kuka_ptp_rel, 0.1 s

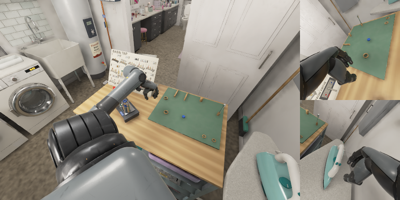R joints 12 46 -12 130 37 -87 30, 527 -238 1109, 0 0 -100, 98 18 0, 34, tips 17 21 123, 26 72 125, 6 72 125, -15 72 121. L joints -16 41 27 112 60 -76 -21, 433 514 1012, -1 0 -100, -97 22 1, 33, tips 17 -22 123, 26 -72 125, 6 -71 125, -13 -40 67. Torso joints 789. Base. Head 54 45. Camera 98 66 1546, 42 57 -71, 81 -59 0

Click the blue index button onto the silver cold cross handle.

R: PTP_REL {A1 0.05, A2 -0.01, A3 -0.04, A4 -0.04, A5 -0.01, A6 0.00, A7 0.01}
R: GRIP(34.5)
L: PTP_REL {A1 1.84, A2 -0.60, A3 -3.68, A4 0.24, A5 -3.04, A6 0.90, A7 2.74}
